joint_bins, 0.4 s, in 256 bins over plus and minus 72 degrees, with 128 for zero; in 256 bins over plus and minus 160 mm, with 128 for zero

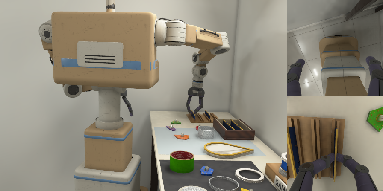R joints 83 46 -109 80 -62 4 23, 403 -363 39, -2 10 -99, -22 97 10, 0, tips 0 -6 145, 0 6 146. L joints 18 -4 -58 99 32 -115 118, 281 38 37, 0 0 -100, 0 -100 0, 126, tips 0 75 146, 0 -74 147. Torso joints 557. Base. Camera -1252 -414 463, 96 20 -20, 20 -98 2

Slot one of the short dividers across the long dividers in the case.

134 131 130 134 121 129 131 0 128 128 129 128 128 128 128 128 128 128 128 128 128 255 128 128 128 128 128 128 128 128 128 128
